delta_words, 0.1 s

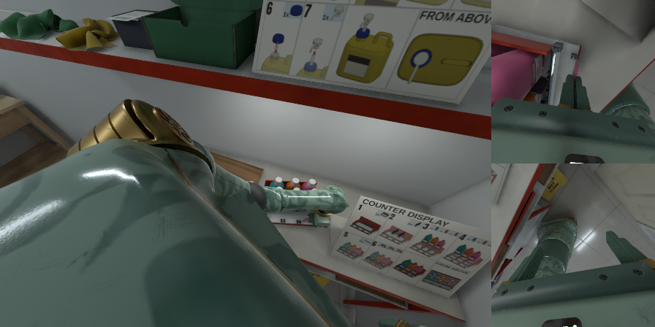R 399 604 -113, 0 100 0, 55 0 -84, 110. L 287 710 254, -1 100 3, -8 3 -100, 2. Base. Head 57 51. Camera 791, 0 78 62, 100 0 0

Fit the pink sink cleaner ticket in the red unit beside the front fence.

R right 0 L left 1 down 4 away 3 ccw 1 close 2 B500500500 E500500
